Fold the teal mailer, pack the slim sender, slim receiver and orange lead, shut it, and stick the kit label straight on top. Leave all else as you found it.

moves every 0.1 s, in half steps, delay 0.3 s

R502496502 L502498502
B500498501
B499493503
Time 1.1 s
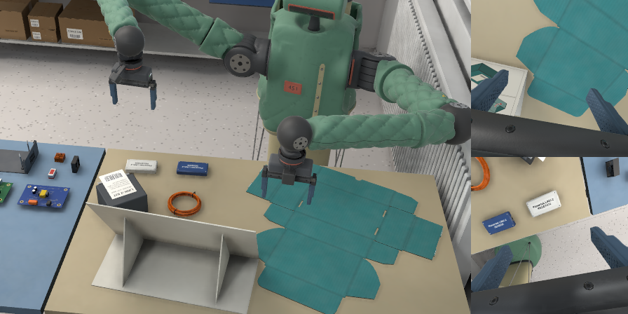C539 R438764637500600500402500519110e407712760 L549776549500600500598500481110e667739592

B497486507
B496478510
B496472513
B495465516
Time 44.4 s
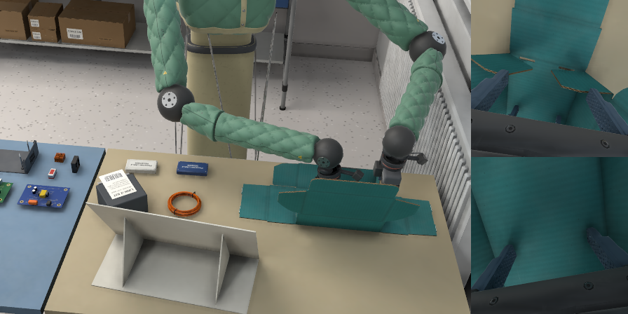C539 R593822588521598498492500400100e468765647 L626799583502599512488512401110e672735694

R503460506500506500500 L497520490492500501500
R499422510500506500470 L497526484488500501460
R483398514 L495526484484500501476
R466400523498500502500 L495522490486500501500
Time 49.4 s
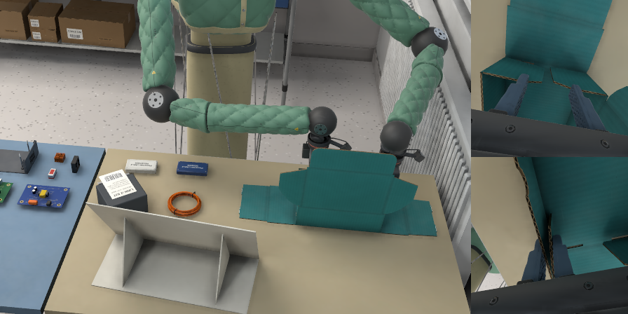C539 R578810610500600499490499401011e457766646 L626803584500600499488499401058e675736701

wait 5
R498498502500500500500
hold
hold
hold
R498498500500500500500
hold
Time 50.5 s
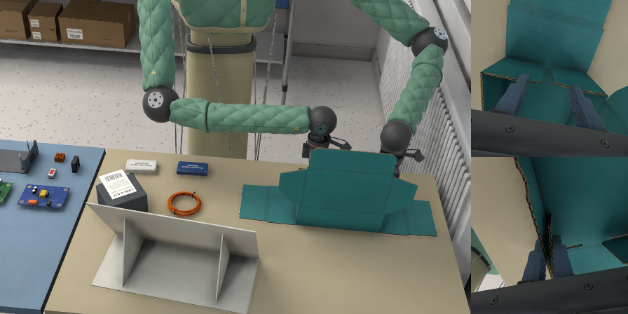C539 R578810610500600498489498401011e457766646 L626803584500600499488499401058e675736701

hold
hold
R498498502502500500523
hold
hold
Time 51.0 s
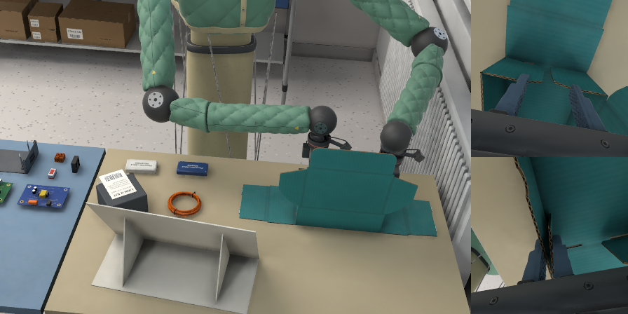C539 R578810610500600497489497401010e457766646 L626803584500600499488499401058e675736701

hold
R498488502502498500500
R494450505504498500500
R484420505504500500540 L498524504502500500497
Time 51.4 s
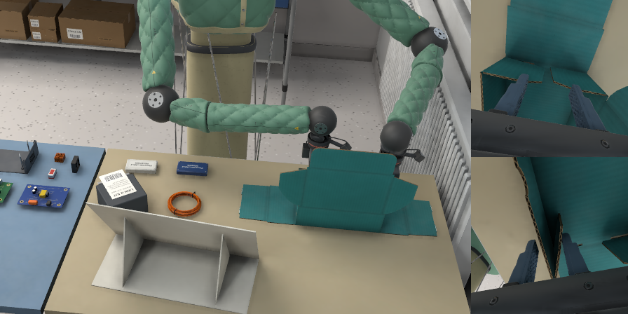C539 R578810610500600498489498401034e457766646 L626803584500600499488499401058e675736701

R453432496502500500540
R420462487502500500540 L498524504504500500493
R404490481500500500540
R402506479500500500535 L496518502
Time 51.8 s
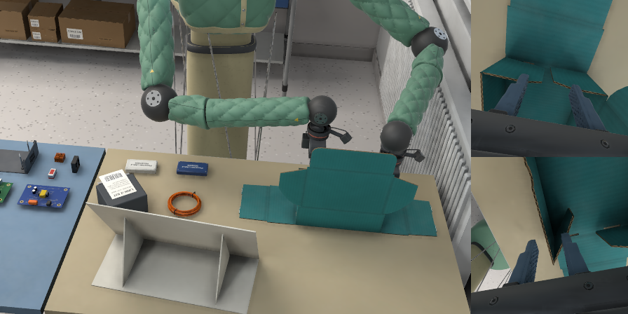C539 R575799611500600500490500401034e456764644 L626803584500600499488499401058e675736701

R404518481500502504500
R406526479501506506500
R403532477501508508500
R404536479501508508500
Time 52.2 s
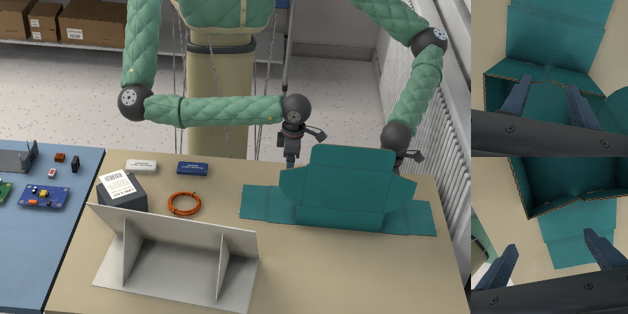C539 R555798606500600500490500401100e438764644 L626804585500600499488499401050e675736701

R406536481501506506500
R408534480501506506500
R403534477501506508500
R414538480501506506500
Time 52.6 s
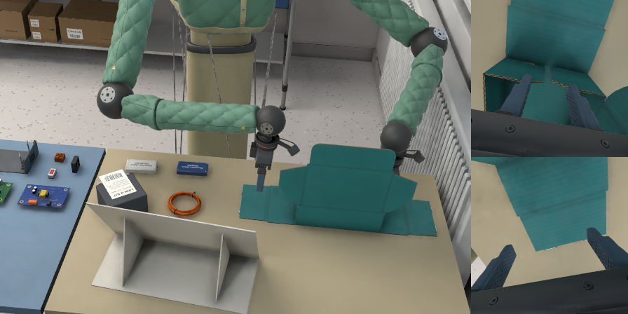C539 R534806602495600500484499401100e422764647 L626804585500600499488499401050e675736701

R453544490500504504500e479500508
R490546497
R506536499
R508526501
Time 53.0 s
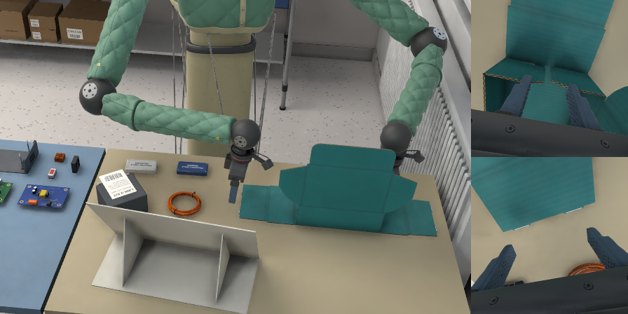C539 R515814597490600501480499402100e408764651 L626804585500600499488499401050e675736701

R506514501
R504508500
R504502500
R506500499
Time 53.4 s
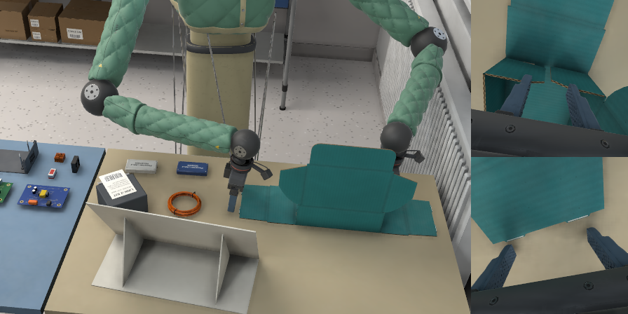C539 R516822597490599501480499402100e409766652 L626804585500600499488499401050e675736701

R506498501
R506498501
R506494501
R506488499
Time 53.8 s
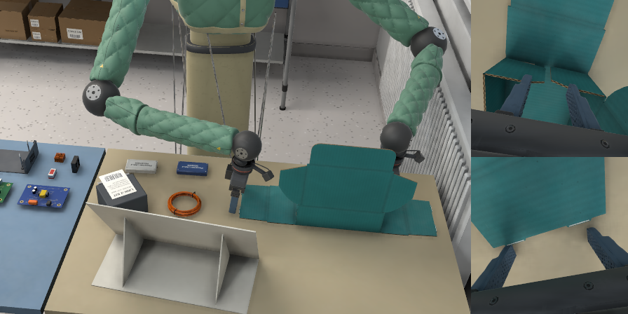C539 R517823597489599502480500402100e410766652 L626804585500600499488500401050e675736701

R506476499
R506466501497502494500
R512462501499496484500
R516464499498492476500
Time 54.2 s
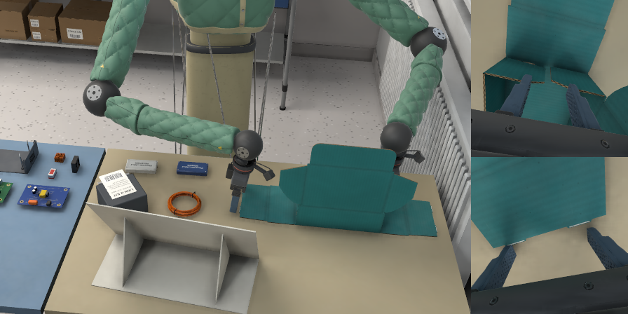C539 R518821597489599502481499402101e411766652 L626804584500600500489500401050e675736701

R516464499498492476500
R516466501498494478500
R516468501496496480500
R516466501496496478500
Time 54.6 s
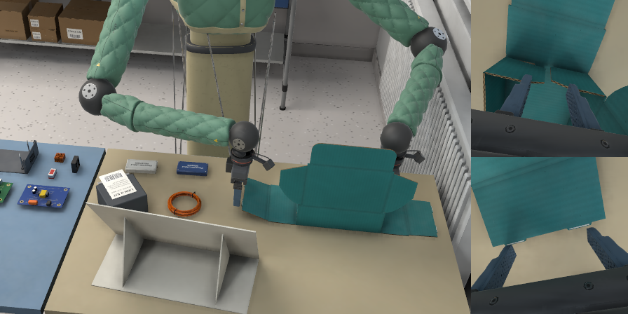C539 R520814596500600500486500401100e407765652 L626804584500600499489500401050e675736701

R522454500497498472500
R532444499497500466500
R540442498496500462500
R542444498497498464500
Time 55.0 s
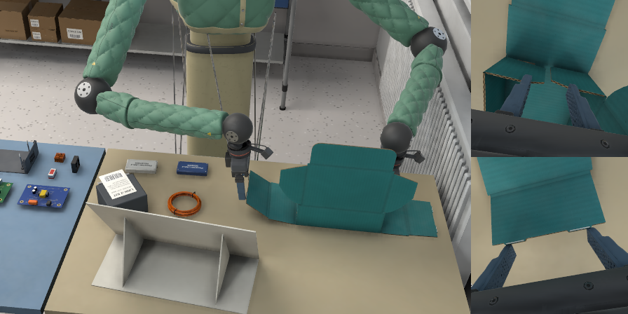C539 R524807596516599498490500401100e404765654 L626804584500600500489500401050e675736701

R544452498497498472500
R550462495498500480500
R558482495
R564504494500500502500
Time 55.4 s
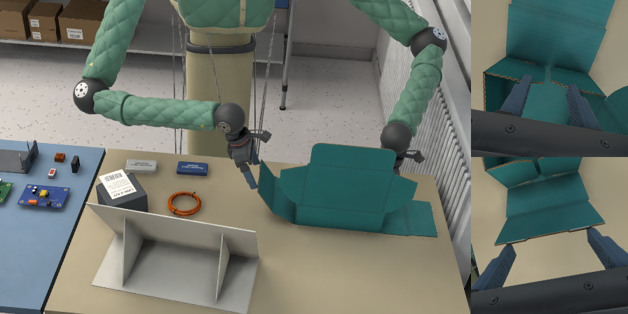C539 R532795595540591496490500401101e402768658 L626804584500600500489500401050e675736701

R568516496501498516500
R568518496503498528500
R568512494503500534500
R566506494503500536500
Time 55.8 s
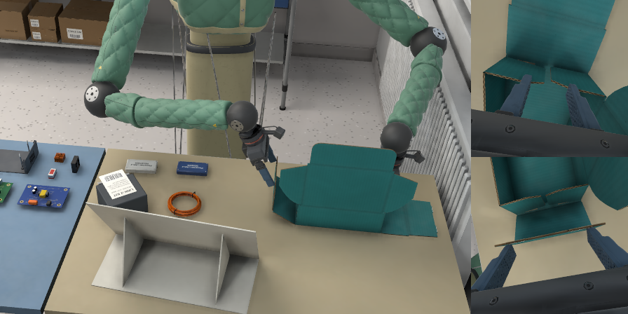C539 R546792594544590496490500401100e410769655 L626804584500600500489500401050e675736701

R564498496504500538500
R562496496503500536500
R556500497503500532500
R542510498503500528500
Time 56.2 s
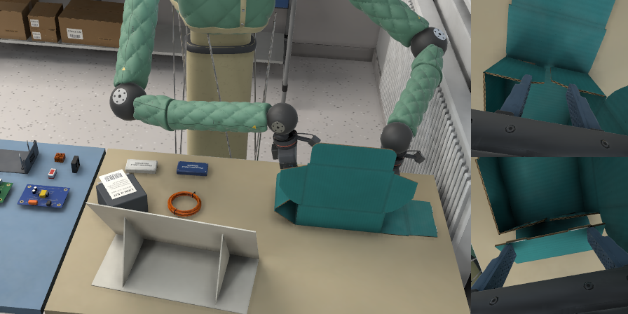C539 R561795592520598498490500401101e432763644 L626804584500600500489500401050e675736701

R530522499502498522500
R520536500501498514500
R514550499501500510500
R512562501501500508500
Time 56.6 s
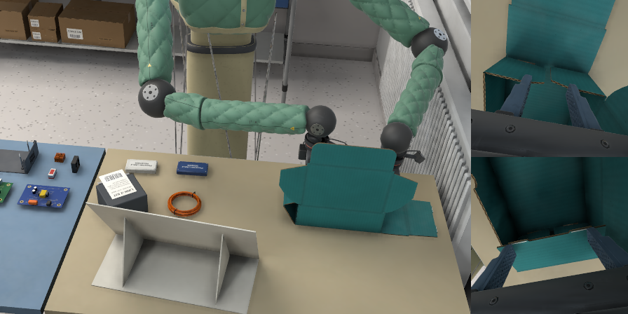C539 R572797591496600501490500401101e455755637 L626804584500600500489500401050e675736701

R506578501500500504500 L496522504
R500596500 L496526504
R502502496 L504502496500500500500 B500500500
L504502498
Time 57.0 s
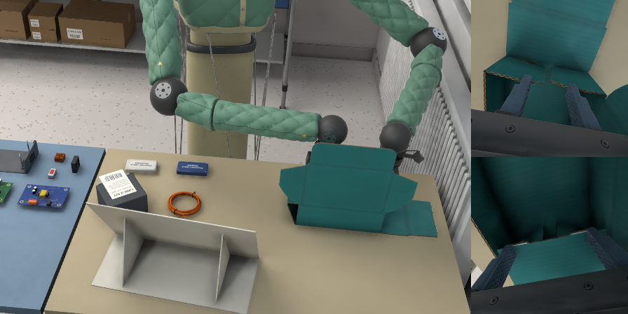C539 R575803591488599501490500400100e464753637 L625804584501600499488499401050e674736700

R500506498
hold
hold
hold
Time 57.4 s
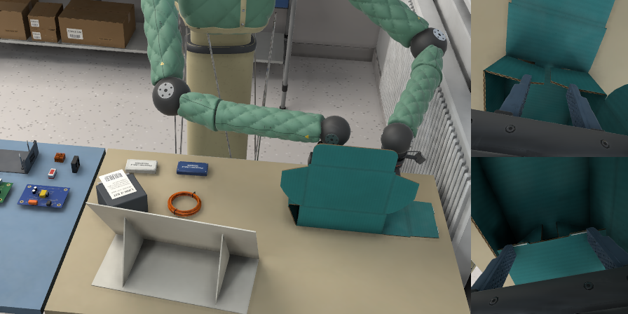C539 R576803590487599501490500401100e466752637 L626804583500600499489499401051e674737700

hold
hold
hold
R494506505 L498508504
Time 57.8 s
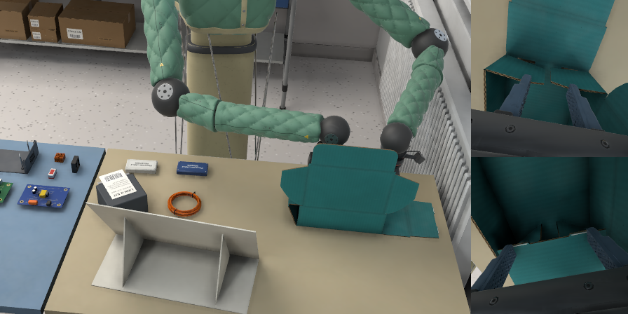C539 R576803590488599501490500400100e465753637 L626804584500600499488499401051e675736700

R496504504 L498512504
R502504504 L498516504
R510504503 L498520504
R518504502
R524506500
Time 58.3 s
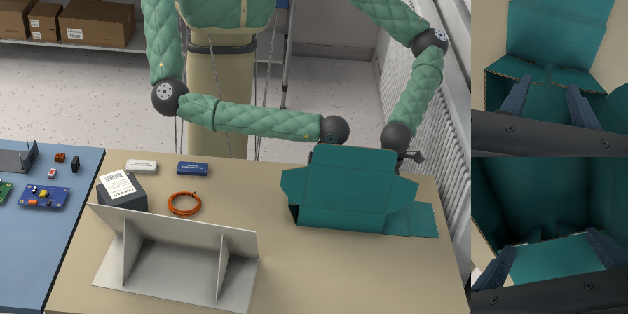C539 R576802590489599501490500401100e465753637 L626804584500600499488499401051e675736701

R524508500
R522508500
hold
R502496500
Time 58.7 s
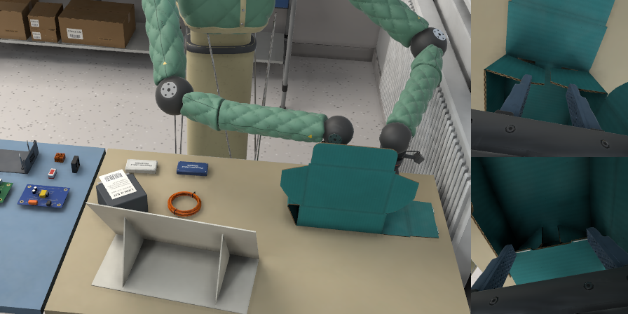C539 R579803590488599501490500401100e469752637 L625804584501600499488499401050e674737700

R496496500
hold
hold
hold
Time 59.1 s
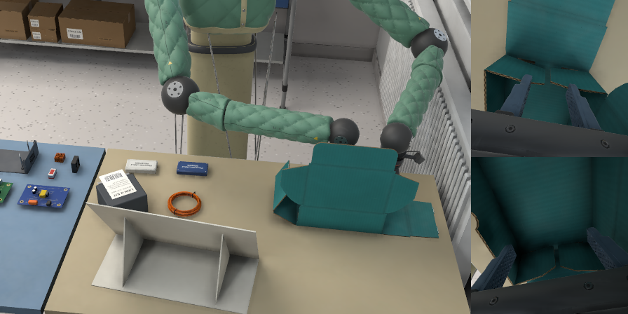C539 R583804589488599501490500401100e472752638 L626804584500600499488499401050e674737701

hold
L498496502500500500500
hold
L498500502
hold
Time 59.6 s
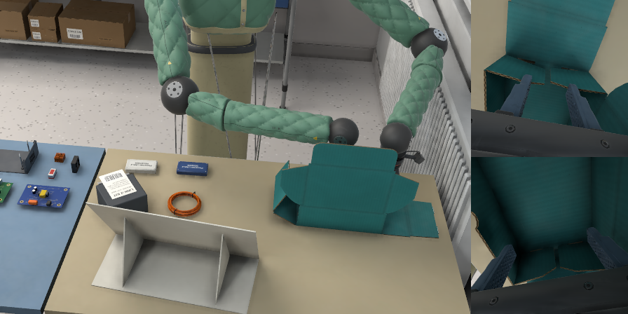C539 R583804589488599501490500401100e472752638 L626804584500600499488499401050e675737701

L496494504
hold
hold
hold
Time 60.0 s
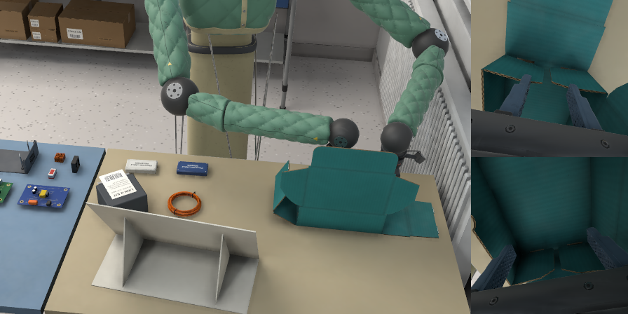C539 R583804589488599501490500401100e471752638 L626803583500600498488498401051e675736701

hold
L498496502
hold
hold
hold
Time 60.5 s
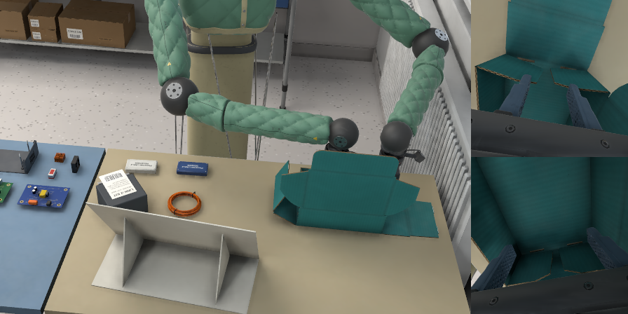C539 R583804589488599501490500401100e471752638 L626803583500600499488499401051e675736701

R479464512499500492500 L498498502500500500503
R458432522498500482500
R438430524498502476500
R428446523498502476500
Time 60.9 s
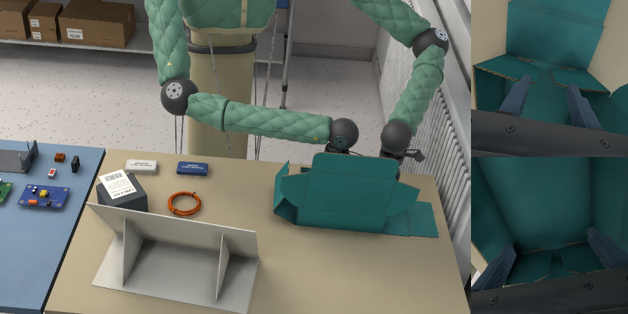C539 R583804589488599501490500401100e471752638 L626802583500600499488499401051e675736701

R419462518498500478500 L496500504
R415478516498500480500
R409490516498500480500
R413504518500500478500
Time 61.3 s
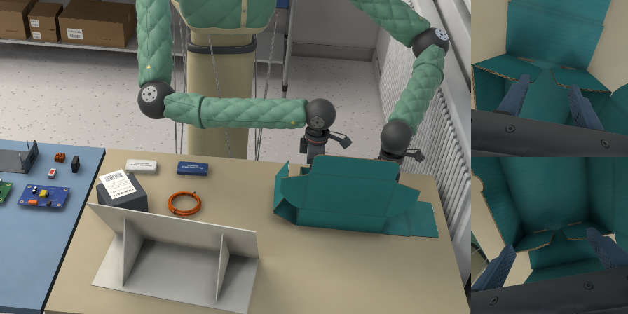C539 R571791594504600499489500401100e451757638 L625802583500600498488499401054e675736701

R423530515500500476500
R435556512498500476500
R451572511498500478500
R469580509498500480500
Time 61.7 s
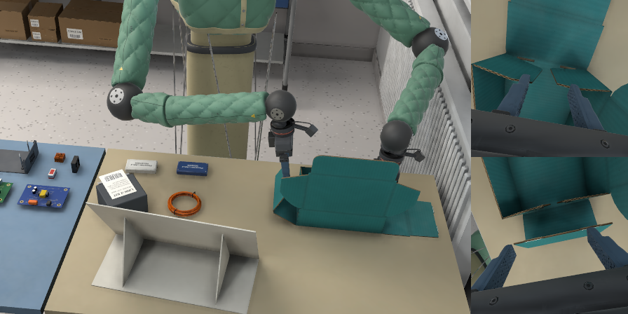C539 R552789597520598498489500401100e427763645 L625802584500600499488499401054e675736701

R497584506499500484500
R516580503499500488500
R528540499
R528498499504500498500
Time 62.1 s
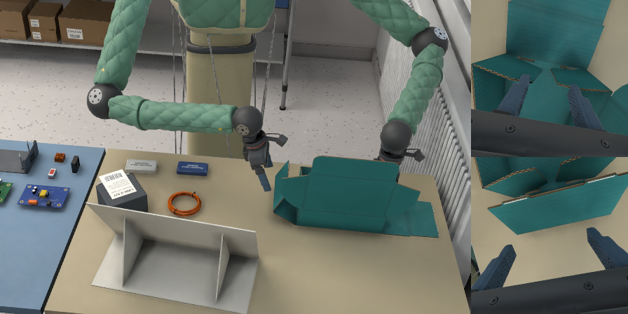C539 R542804599536593496489500401100e411773659 L625802584500600499488499401054e675736701

R526468498512500499500
R526456498520500498500
R530454497524500500500
R534458497524502502500
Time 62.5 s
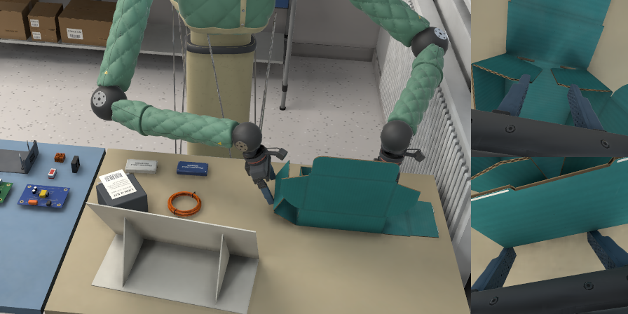C539 R547814599541591497489502401101e414777662 L626802584500600499488499401054e675736701

R540466496520510502500
R544480496512518503500
R541486492506524503500
R537490493503528506500
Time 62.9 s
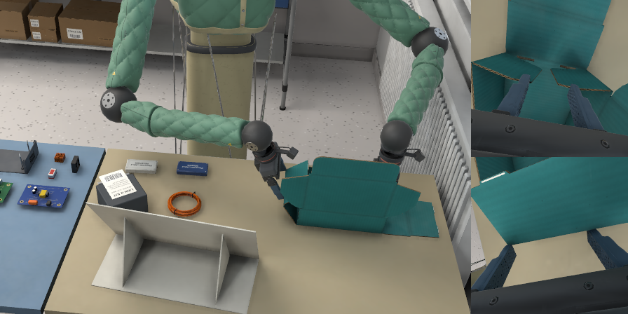C539 R553805598541590513489519402100e423774656 L625802584500600499488499401054e675736701

R529494491501532508500
R523498490499534510500
R517500490499532510500
R513500491501530512500
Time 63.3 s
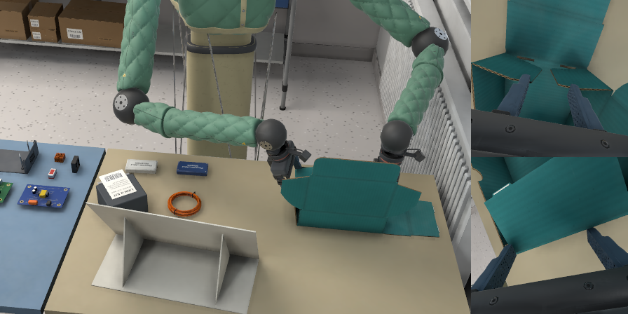C539 R563802596540591512472525407101e433774654 L626802584500600498488498401054e675736701

R509502493500528518500
R510504495498526522500
R505510493497520528500
R503516494495514533500
